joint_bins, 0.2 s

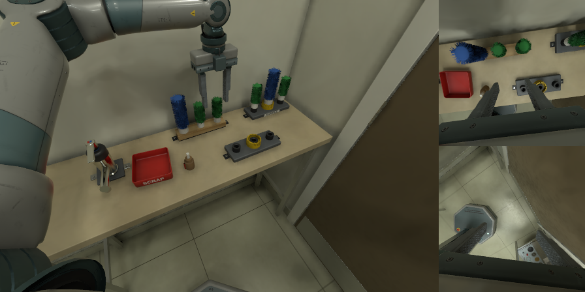R joints 28 105 -8 131 -66 97 -142, 334 -475 251, 0 0 -100, 0 -100 0, 128. L joints 107 31 -101 88 -75 88 -84, 661 175 202, 1 0 -100, 66 -75 1, 67. Torso joints 686. Base. Head 15 47. Camera 132 19 561, 66 18 -73, 26 -97 0

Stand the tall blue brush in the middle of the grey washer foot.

128 128 128 128 128 128 128 255 131 142 129 125 127 135 112 133 128 128 128 128 128 128
